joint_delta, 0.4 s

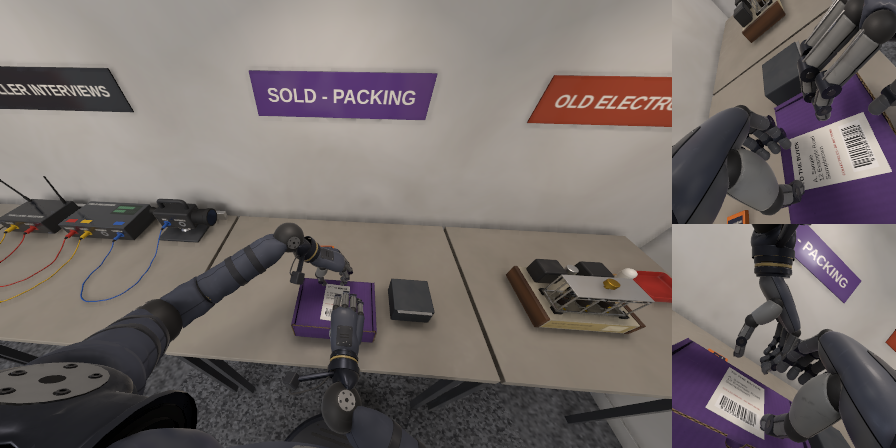R joints 2 10 -70 107 -71 -63 77, 400 77 142, 69 12 -71, 70 12 70, 49, tips 15 10 125, 21 75 125, 4 74 125, -13 75 121, -28 76 110. L joints 29 36 -40 102 65 -68 -32, 485 121 129, 0 0 -100, -35 94 -1, 41, tips 16 -20 124, 21 -74 125, 4 -77 126, -12 -75 122, -27 -77 109. Torso joints 812. Base. Camera 131 21 727, 70 18 -70, 25 -97 0

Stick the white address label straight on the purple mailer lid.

R487656543632553521512491t500508499i500500500m500500500r500500500l500500500 L429627583570570522508499t500501500i500500500m500502500r500500500l500500500 B500500500
